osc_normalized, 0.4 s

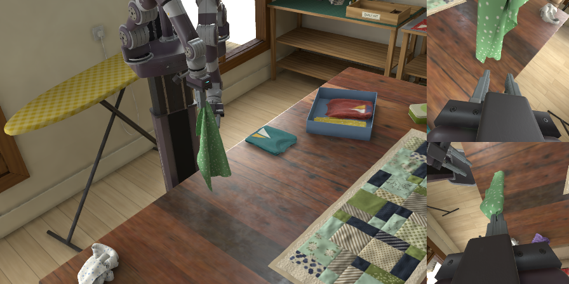R 456 -81 423, 0 0 -100, 96 27 0, 2. L 322 10 193, 63 -44 -64, -57 -82 0, 34. Base. Camera 1784 -619 1214, -76 33 -56, 45 89 -9

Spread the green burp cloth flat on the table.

[0.000, 0.000, 0.000, 0.000, 0.000, 0.000, 1.00, 0.000, 0.000, 0.000, 0.000, 0.000, 0.000, 0.28, 0.000, 0.000, 0.000]
